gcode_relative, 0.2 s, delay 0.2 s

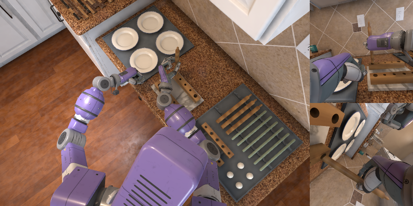R 729 7 192, 84 -54 1, 54 84 0, 15, tips 15 32 124, 24 61 126, 6 62 126, -10 43 56. L 629 164 111, 7 -57 -82, -88 35 -32, 0, tips 35 -66 102, 21 -42 64, 5 -40 64, -10 -38 59. Base. Camera 192 -50 1118, 31 12 -94, 22 -98 -5

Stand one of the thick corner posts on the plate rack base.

T1 G91 G1 X0.0 Y0.2 Z-0.9 A0.1 B-0.4 C0.0 S0.2
